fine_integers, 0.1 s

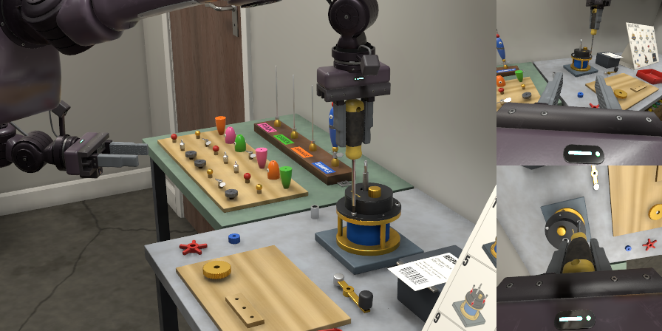R 446 -459 231, 0 -1 -100, -84 54 0, 33. L 297 -77 159, 50 -87 1, -87 -50 0, 49. Base. Camera -629 -1207 693, 69 63 -36, 67 -75 -4
44637,-45947,23054,15006,-27552,108,3274,29696,-7663,15948,15780,-9136,15914,4944,0,0,0

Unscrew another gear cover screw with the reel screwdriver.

44584,-45955,22644,21469,-22963,-81,0,29740,-7731,15922,15773,-9123,15906,4944,9,5,1
